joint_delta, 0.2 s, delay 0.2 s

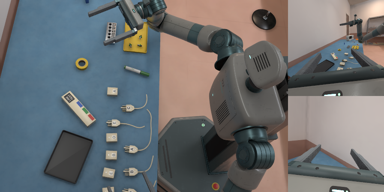R joints 38 44 6 139 -128 75 19, 606 -300 430, 93 37 -7, 37 -92 9, 128. L joints 19 36 17 111 -66 82 -40, 538 273 265, 28 -96 -7, -96 -28 5, 128. Torso joints 661. Camera 669 511 1549, -16 -41 -90, -98 12 13

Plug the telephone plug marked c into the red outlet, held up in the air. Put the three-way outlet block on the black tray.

R481512493467557460428493 L518512453514467493546491
